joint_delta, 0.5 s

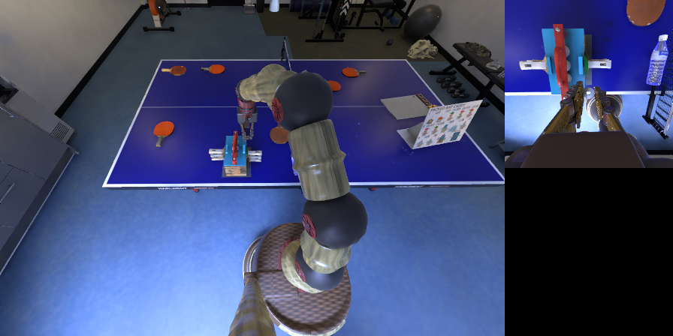R joints -16 22 27 78 0 53 17, 648 185 327, 0 0 -100, -1 -100 0, 21. Torso joints 324. Base. Head -3 60. Camera 46 194 1037, 49 -3 -87, -5 -100 0

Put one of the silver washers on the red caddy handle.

R501499500501501499499495 B519556486
